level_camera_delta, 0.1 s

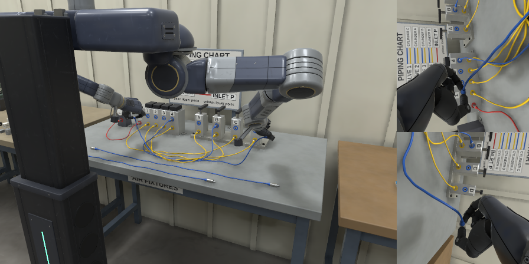R 280 389 1057, 73 62 29, -35 -3 94, 2, tips 18 34 106, 19 57 108, 6 45 63, -10 43 56, -22 41 51. L -301 390 1318, -16 70 70, -96 5 -27, 2, tips 18 -35 106, 19 -59 107, 6 -45 63, -10 -43 56, -22 -42 51. Base. Camera 1366, 0 33 94, 100 0 0

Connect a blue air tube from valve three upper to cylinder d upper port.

R486498529500482500498t501504499i501496497m500500500r500500500l501500500 L521499512500516497498t500496498i501505498m500500500r500500499l500500500 B500500500
